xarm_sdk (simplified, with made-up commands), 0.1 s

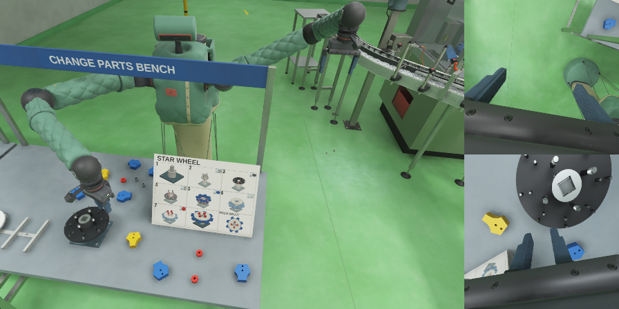R 890 -144 128, 0 0 -100, -41 -91 0, 29. L 418 738 514, 0 0 -100, 0 -100 0, 110. Base. Camera 1503 354 970, -75 -2 -66, -5 100 3
right.set_servo_cartesian([890.1, -144.3, 127.7, 179.9, -0.1, -24.5])
right.set_gripper_position(225)
left.set_servo_cartesian([417.9, 738.2, 514.5, 179.9, 0.1, 0.0])
left.set_gripper_position(850)
base.move(0.0, 0.0, 0.0)

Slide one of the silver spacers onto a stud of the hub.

right.set_servo_cartesian([837.1, -130.8, 114.3, 180.1, 0.1, -21.7])
left.set_servo_cartesian([418.1, 738.3, 514.2, 179.8, 0.1, 0.0])
